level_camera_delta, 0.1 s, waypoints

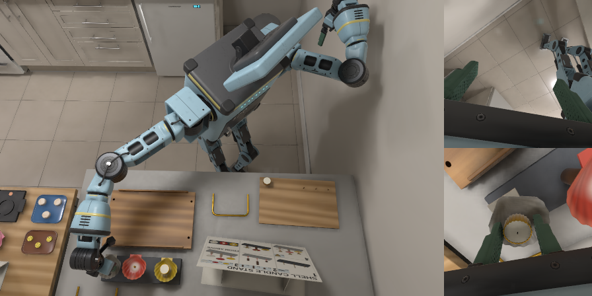R -465 1250 134, 0 100 1, 93 0 -37, 43. L 454 1004 1061, -1 100 1, -73 0 -68, 110. Base. Camera 1378, -2 89 45, 100 2 0

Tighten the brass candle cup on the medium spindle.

R500500500500500500486 L500499501499500499500 B500500500
